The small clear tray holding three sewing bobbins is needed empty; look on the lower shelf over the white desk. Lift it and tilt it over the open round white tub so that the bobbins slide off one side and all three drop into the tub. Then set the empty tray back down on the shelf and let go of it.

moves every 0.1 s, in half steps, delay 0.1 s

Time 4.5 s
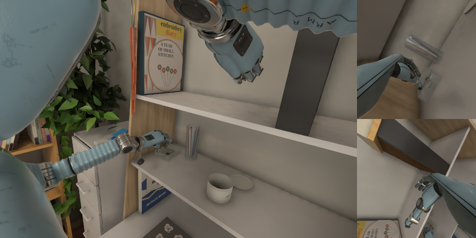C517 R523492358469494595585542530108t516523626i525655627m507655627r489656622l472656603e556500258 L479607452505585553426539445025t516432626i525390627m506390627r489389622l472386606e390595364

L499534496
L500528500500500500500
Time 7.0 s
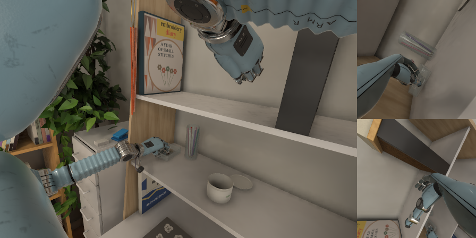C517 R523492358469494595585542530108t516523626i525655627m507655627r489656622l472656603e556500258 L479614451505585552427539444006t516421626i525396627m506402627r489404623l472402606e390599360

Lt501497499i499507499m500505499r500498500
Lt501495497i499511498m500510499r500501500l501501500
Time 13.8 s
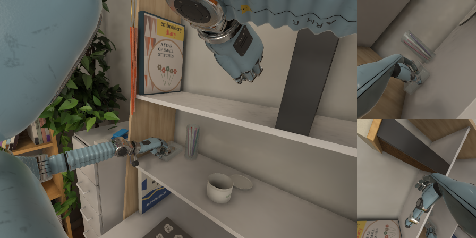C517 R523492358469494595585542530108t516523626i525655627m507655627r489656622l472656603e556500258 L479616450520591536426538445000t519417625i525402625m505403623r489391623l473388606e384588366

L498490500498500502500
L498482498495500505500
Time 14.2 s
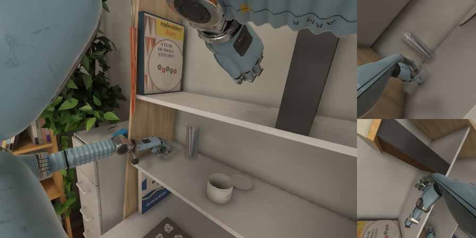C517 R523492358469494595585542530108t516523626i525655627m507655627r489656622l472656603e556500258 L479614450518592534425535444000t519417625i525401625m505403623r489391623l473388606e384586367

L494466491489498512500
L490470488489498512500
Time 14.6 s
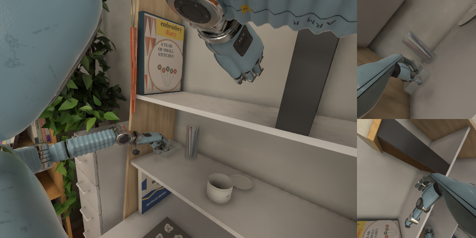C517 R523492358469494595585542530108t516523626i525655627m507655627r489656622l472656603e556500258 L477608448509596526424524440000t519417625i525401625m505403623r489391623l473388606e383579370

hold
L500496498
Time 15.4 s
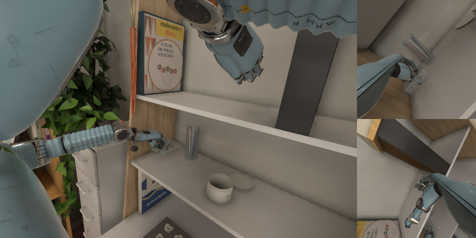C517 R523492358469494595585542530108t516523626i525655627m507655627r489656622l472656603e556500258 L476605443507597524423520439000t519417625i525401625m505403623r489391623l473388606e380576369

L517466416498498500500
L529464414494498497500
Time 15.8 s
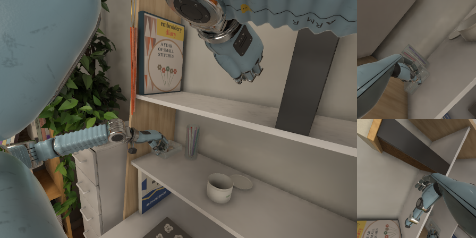C517 R523492358469494595585542530108t516523626i525655627m507655627r489656622l472656603e556500258 L479598425507597522425520437000t519417625i525401625m505403623r489391623l473388606e377577367

L554466423491498496500
L559466428489498494500
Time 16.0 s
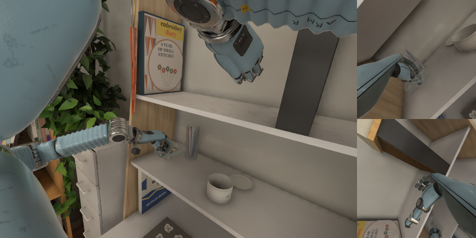C517 R523492358469494595585542530108t516523626i525655627m507655627r489656622l472656603e556500258 L484594416509598520426520436000t519417625i525401625m505403623r489391623l473388606e381579369

L563466431485498491500
L564468433483498491500
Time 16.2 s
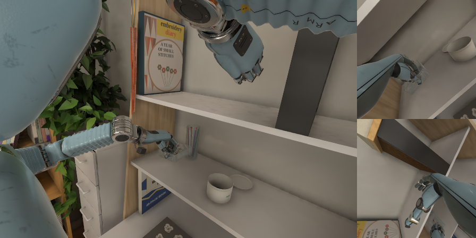C517 R523492358469494595585542530108t516523626i525655627m507655627r489656622l472656603e556500258 L491590408511598516427519434000t519417625i525401625m505403623r489391623l473388606e388581372

L566468435482498490500
L567470438478498488500
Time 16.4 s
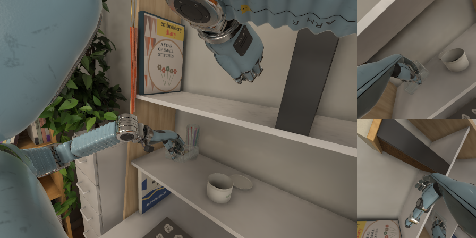C517 R523492358469494595585542530108t516523626i525655627m507655627r489656622l472656603e556500258 L498587400514599510429517432000t519417625i525401625m505403623r489391623l473388606e396582374

L567470440474496485500
L566472444472496484500
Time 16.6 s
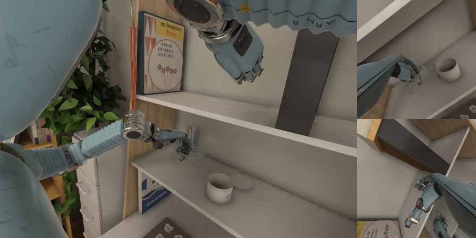C517 R523492358469494595585542530108t516523626i525655627m507655627r489656622l472656603e556500258 L506584393519598501430514430000t519417625i525401625m505403623r489391623l473388606e406583376

L563476449471498484500
L558480454471498482500
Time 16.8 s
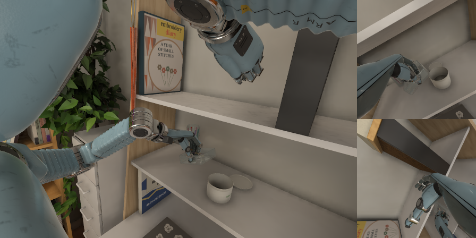C517 R523492358469494595585542530108t516523626i525655627m507655627r489656622l472656603e556500258 L514581386524597491432511427000t519417625i525401625m505403623r489391623l473388606e416584377

L551482459471496482500
L546486462469496484500
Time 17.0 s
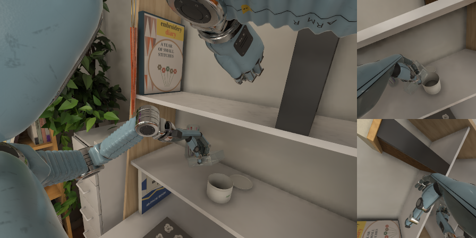C517 R523492358469494595585542530108t516523626i525655627m507655627r489656622l472656603e556500258 L521578381531593480433506426000t519417625i525401625m505404623r489391623l473388606e424586376

L541488467469498484500
L538492471469496482500
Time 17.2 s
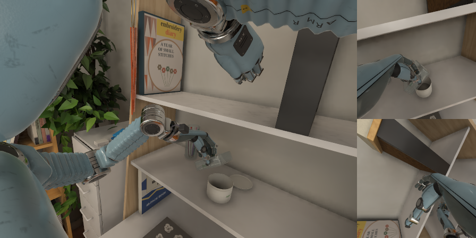C517 R523492358469494595585542530108t516523626i525655627m507655627r489656622l472656603e556500258 L525577377535589472435503424000t519417625i525401625m505404622r489391623l473388606e430588375

L536494472469496482500
L534496474471496484500
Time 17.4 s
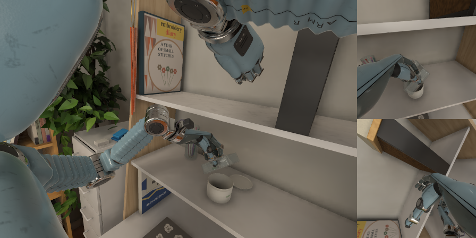C517 R523492358469494595585542530108t516523626i525655627m507655627r489656622l472656603e556500258 L532575372543581460436496423000t519417625i525401625m505404622r489391623l473388606e433590372

L529498477472496486500
L527500479474496487500e514522480
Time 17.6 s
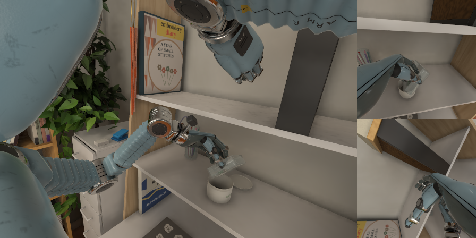C517 R523492358469494595585542530108t516523626i525655627m507655627r489656622l472656603e556500258 L535575370547575453436492423000t519417625i525401625m505404622r489391623l473388606e437593370

L520502483478498488500
L512502490485498491500
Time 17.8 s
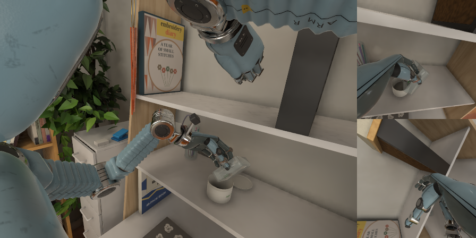C517 R523492358469494595585542530108t516523626i525655627m507655627r489656622l472656603e556500258 L539574366552565444437486424000t519417625i525401625m505404622r489391623l473388606e439595367

hold
L500498498498500498500
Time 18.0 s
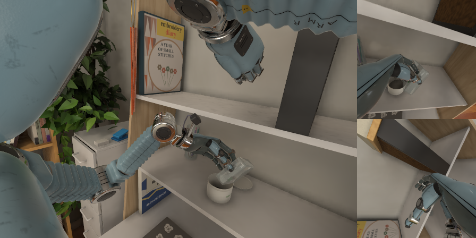C517 R523492358469494595585542530108t516523626i525655627m507655627r489656622l472656603e556500258 L541575365555559441437483424000t519417625i525401625m505404622r489391623l473388606e439597366

hold
hold
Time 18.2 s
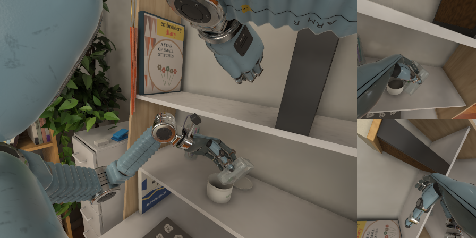C517 R523492358469494595585542530108t516523626i525655627m507655627r489656622l472656603e556500258 L541574365555558440437483425000t519417625i525401625m505404622r489391623l473388606e439598365

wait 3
L498500500
hold
hold
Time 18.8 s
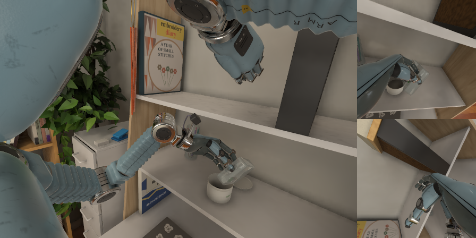C517 R523492358469494595585542530108t516523626i525655627m507655627r489656622l472656603e556500258 L541575365555558440437483425000t519416625i525401625m505404622r489391623l473388606e439598365

hold
L497500504494500497500
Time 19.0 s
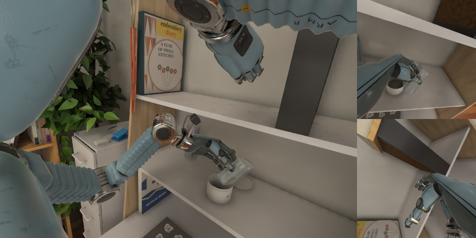C517 R523492358469494595585542530108t516523626i525655627m507655627r489656622l472656603e556500258 L541575365555558440437483425000t519416625i525401625m505404622r489391623l473388606e439598365

L492500509487500491500
L487502516481502484500
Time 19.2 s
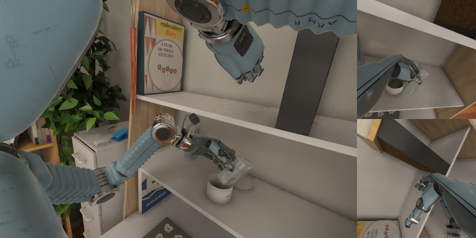C517 R523492358469494595585542530108t516523626i525655627m507655627r489656622l472656603e556500258 L541575365556557439436482425000t519416625i525401625m505404622r489391623l473388606e439598365

L482500519478504479500
L480502520476504477500
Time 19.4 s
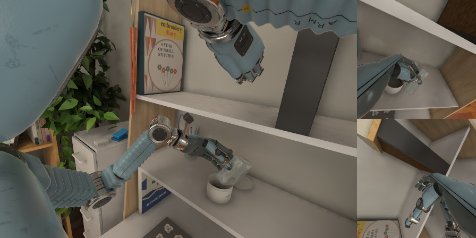C517 R523492358469494595585542530108t516523626i525655627m507655627r489656622l472656603e556500258 L539574367559546434434480428000t519416625i525401625m505404622r489391623l473388606e436601363

L480506520476506475500
L480508520476508475500
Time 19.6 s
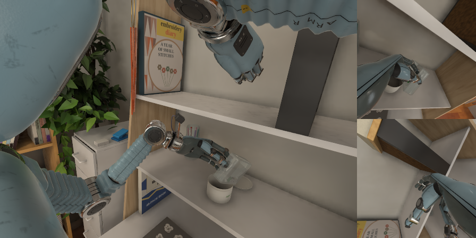C517 R523492358469494595585542530108t516523626i525655627m507655627r489656622l472656603e556500258 L537574369561534429431479431000t519416625i525400625m505404622r489391623l473388606e433605360

L479508522474506477500
L481510525474506479500
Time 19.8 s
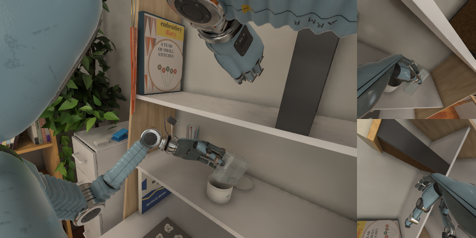C517 R523492358469494595585542530108t516523626i525655627m507655627r489656622l472656603e556500258 L535575371561521424427480435000t520416625i525400625m505404622r489391623l473388606e429609357

L483512525473506480500
L483510523473504482500
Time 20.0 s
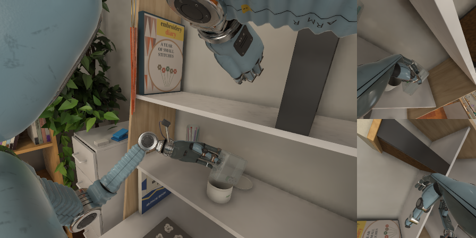C517 R523492358469494595585542530108t516523626i525655627m507655627r489656622l472656603e556500258 L533575373561511422424480438000t520416625i525400625m505404622r489391623l473388606e427611354

L484508521475504483500
L486508520479504484500
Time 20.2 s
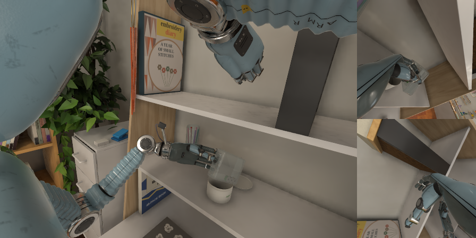C517 R523492358469494595585542530108t516523626i525655627m507655627r489656622l472656603e556500258 L531576377559496420421478443000t520416625i525400625m505404622r489391623l473388606e426613351

L489508516480504486500
L491508515480504488500
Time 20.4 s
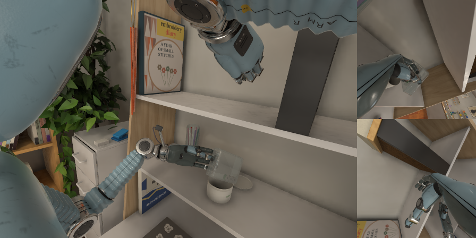C517 R523492358469494595585542530108t516523626i525655627m507655627r489656622l472656603e556500258 L529576379557486419419479446000t520416625i525400625m505404622r489391623l473388606e426615349

L491508515482504488500
L489508514482504486500
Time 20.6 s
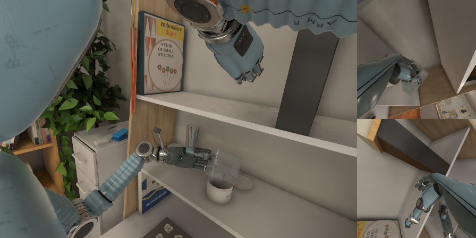C517 R523492358469494595585542530108t516523626i525655627m507655627r489656622l472656603e556500258 L528577381555477420417479449000t520416625i525400625m505404622r489391623l473388606e426616348

L489508514482504486500
L491510513484502489500
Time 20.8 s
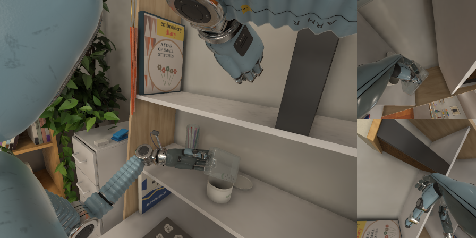C517 R523492358469494595585542530108t516523626i525655627m507655627r489656622l472656603e556500258 L527577382552468421415480452000t520416625i525400625m505404622r489391623l473388606e427617346

L491510513484502487500
L491512513482504486500
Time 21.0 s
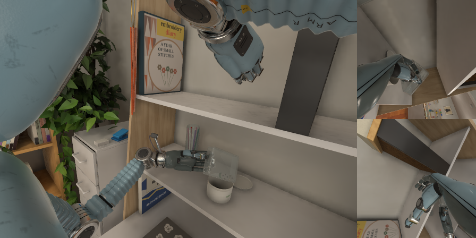C517 R523492358469494595585542530108t516523626i525655627m507655627r489656622l472656603e556500258 L526578384550461423414481454000t520417625i525400625m505404622r489391623l473388606e428617345

L491512513482502486500e504504491
L492510509484502489500e497502495
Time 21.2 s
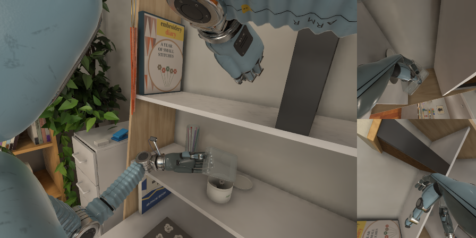C517 R523492358469494595585542530108t516523626i525655627m507655627r489656622l472656603e556500258 L524579386547453425412483456000t520417625i525400625m505404622r489391623l473388606e430618343

L493510507487502491500e496502497
L497506506493500495500e498502500
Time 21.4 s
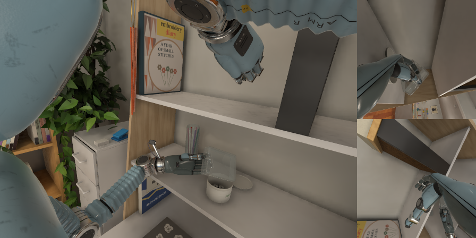C517 R523492358469494595585542530108t516523626i525655627m507655627r489656622l472656603e556500258 L523580387544447427411484458000t520417625i525400625m505404622r489391623l473388606e429618342

L500500502
hold
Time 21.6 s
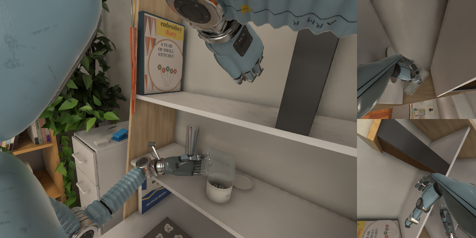C517 R523492358469494595585542530108t516523626i525655627m507655627r489656622l472656603e556500258 L523581388543445429411484458000t520417625i525400625m505404622r489391623l473388606e429619342

hold
hold
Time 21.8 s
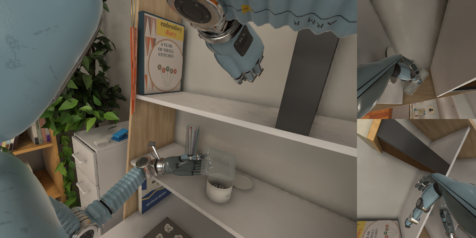C517 R523492358469494595585542530108t516523626i525655627m507655627r489656622l472656603e556500258 L523581388543445429411484458000t520417625i525400625m505404622r489391623l473388606e429619342

L489490504510500502500
L476480508522500504500
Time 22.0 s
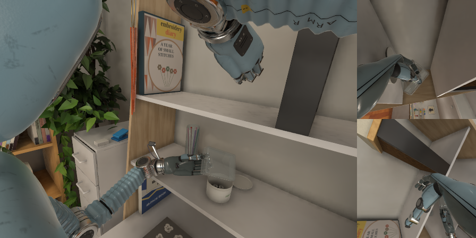C517 R523492358469494595585542530108t516523626i525655627m507655627r489656622l472656603e556500258 L523581388544446428411484458000t520417625i525400625m505404622r489391623l473388606e429619342

L463470513533498509500
L454468515540496512500
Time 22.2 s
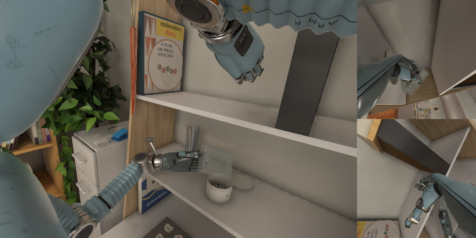C517 R523492358469494595585542530108t516523626i525655627m507655627r489656622l472656603e556500258 L520578388545455423411486456000t520417625i525400625m505404622r489391623l473388606e427617345

L450472517546496513500
L448476516550496516500
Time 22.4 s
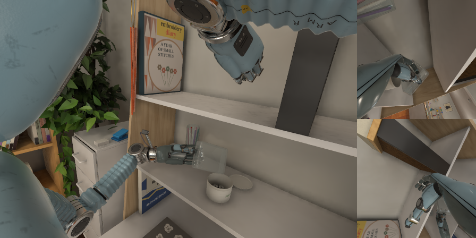C517 R523492358469494595585542530108t516523626i525655627m507655627r489656622l472656603e556500258 L516576390548466419412488453000t520417625i525400625m505404622r489391623l473388606e422615350

L450482517547496519500
L450490517547498521500
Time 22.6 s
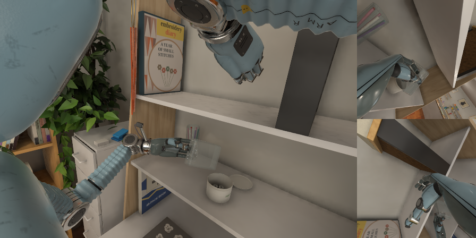C517 R523492358469494595585542530108t516523626i525655627m507655627r489656622l472656603e556500258 L509574392552491415414492449000t520416625i525400625m505404622r489391623l473388606e416612354

L450494517547498521500
L452498515546496523500
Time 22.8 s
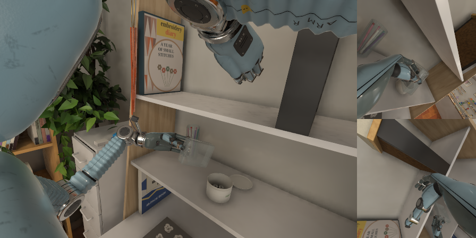C517 R523492358469494595585542530108t516523626i525655627m507655627r489656622l472656603e556500258 L505574393552506415415493447000t520416625i525400625m505404622r489391623l473388606e411608359

L454504515544494523500
L457506514544494523500
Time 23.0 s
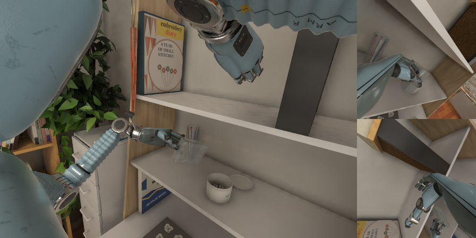C517 R523492358469494595585542530108t516523626i525655627m507655627r489656622l472656603e556500258 L498576396552531420417495444000t520416625i525400625m505404622r489391623l473388606e405604362

L458508516546496525500
L460512517546496525500
